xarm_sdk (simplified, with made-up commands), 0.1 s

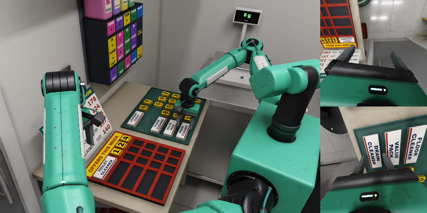R 459 -243 950, 0 0 -100, 98 21 0, 53. L 520 359 1211, 0 0 -100, 0 100 0, 110. Camera 65 701 1730, 41 -72 -56, -85 -52 5
right.set_servo_cartesian([458.9, -242.9, 949.9, 179.8, 0.1, 102.3])
right.set_gripper_position(407)
left.set_servo_cartesian([520.1, 359.3, 1210.8, 180.0, -0.1, -180.0])
left.set_gripper_position(850)

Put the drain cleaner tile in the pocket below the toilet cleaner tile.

right.set_servo_cartesian([459.8, -242.8, 941.2, 179.8, 0.1, 102.3])
left.set_servo_cartesian([520.2, 359.4, 1210.8, 180.0, -0.1, -180.0])
